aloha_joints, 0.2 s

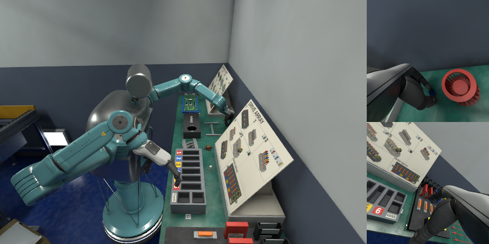R joints 84 119 -21 134 106 -89 46, 339 -419 241, 0 0 -100, 94 -35 0, 96, tips 15 -12 123, 21 106 124, 4 106 125. L joints 122 31 -117 80 68 -76 98, 694 273 16, 0 0 -100, -71 -70 0, 11, tips 15 -28 124, 15 -65 126, 6 -44 74. Torso joints 133. Base. Camera 440 -841 701, -5 86 -52, 100 4 -3
[2.130, 0.544, -2.043, 1.392, 1.186, -1.321, 1.716, 0.12, 0.015, -0.028, 0.124, 0.015, -0.065, 0.126, 0.006, -0.044, 0.074, 1.474, 2.072, -0.369, 2.337, 1.852, -1.547, 0.811, 1.00, 0.015, -0.012, 0.123, 0.021, 0.106, 0.124, 0.004, 0.106, 0.125, 0.133, 0.000, 0.000, 0.000]

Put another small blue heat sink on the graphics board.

[2.130, 0.545, -2.043, 1.393, 1.184, -1.320, 1.717, 0.08, 0.015, -0.031, 0.124, 0.015, -0.061, 0.125, 0.006, -0.044, 0.074, 1.474, 2.072, -0.369, 2.337, 1.852, -1.546, 0.811, 1.00, 0.015, -0.012, 0.123, 0.021, 0.106, 0.124, 0.004, 0.106, 0.125, 0.133, 0.000, 0.000, 0.000]
